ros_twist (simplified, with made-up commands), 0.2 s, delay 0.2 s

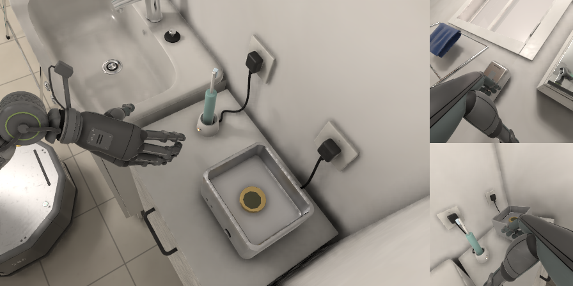R 565 -439 151, 70 27 -66, 38 -92 3, 114, tips 18 -13 147, 25 124 149, 5 125 149, -15 126 145, -33 119 124. L 654 237 330, 88 -46 -12, -47 -80 -37, 114, tips 18 13 147, 25 -124 148, 5 -124 149, -15 -125 145, -33 -123 122. Camera 434 -794 762, 32 36 -88, 84 -53 9

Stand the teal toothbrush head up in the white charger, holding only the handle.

finished: true
